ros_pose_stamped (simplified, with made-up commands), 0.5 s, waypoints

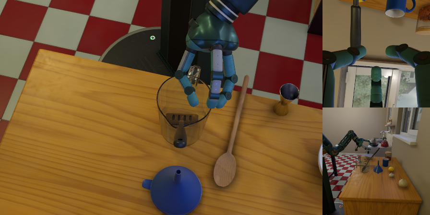R 220 507 265, 50 72 -47, -66 67 33, 36, tips 0 -27 152, 23 13 152, -23 13 152. Camera 543 842 1132, -25 -38 -89, -85 52 2
pose: {position: {x: 0.2201, y: 0.5075, z: 0.2645}, orientation: {x: -0.247, y: 0.821, z: 0.320, w: 0.403}}
gripper: {position: 0.0364}
thumb: {thumb_x: 0.0000, thumb_y: -0.0272, thumb_z: 0.1519}
index: {index_x: 0.0226, index_y: 0.0131, index_z: 0.1521}
middle: {middle_x: -0.0227, middle_y: 0.0131, middle_z: 0.1521}

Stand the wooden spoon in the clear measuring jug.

pose: {position: {x: 0.1868, y: 0.5467, z: 0.2301}, orientation: {x: -0.091, y: 0.845, z: 0.407, w: 0.335}}
gripper: {position: 0.0312}
thumb: {thumb_x: 0.0000, thumb_y: -0.0265, thumb_z: 0.1519}
index: {index_x: 0.0219, index_y: 0.0120, index_z: 0.1519}
middle: {middle_x: -0.0219, middle_y: 0.0120, middle_z: 0.1519}
